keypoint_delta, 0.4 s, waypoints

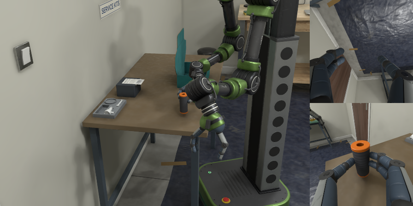R 118 707 1525, -58 33 -74, -79 -2 61, 31, tips 0 -23 145, 12 26 147, -12 24 146. L 161 701 1051, -15 98 -16, 83 3 -56, 79, tips 0 48 146, 12 -48 147, -12 -48 147. Base. Camera 1596, -2 43 90, 100 4 0

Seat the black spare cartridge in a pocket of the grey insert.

R462481511507522511527503479t500513496i500488496m500489497 L500500500504500498496500503t500500500i500500500m500499500 B500500500
